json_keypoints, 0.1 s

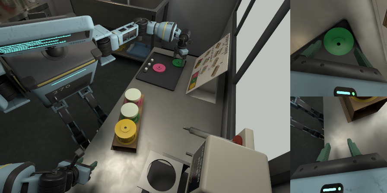R 508 -144 72, -31 49 -82, 84 54 0, 55. L 292 754 38, -1 1 -100, 93 -37 -1, 105. Base. Camera 801 -117 751, -45 46 -77, 69 73 3
{"right": {"points": [544.9, -202.4, 170.3, 476.3, -164.0, 72.3, 539.0, -123.8, 72.5]}, "left": {"points": [293.0, 753.0, 157.6, 349.6, 730.9, 36.7, 233.6, 777.4, 38.5]}, "base": [0.0, 0.0, 0.000]}

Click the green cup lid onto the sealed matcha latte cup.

{"right": {"points": [544.8, -202.4, 170.3, 476.2, -164.0, 72.3, 538.9, -123.7, 72.5]}, "left": {"points": [292.9, 753.0, 144.6, 349.6, 730.9, 23.8, 233.6, 777.3, 25.4]}, "base": [-0.1, 0.0, 0.000]}
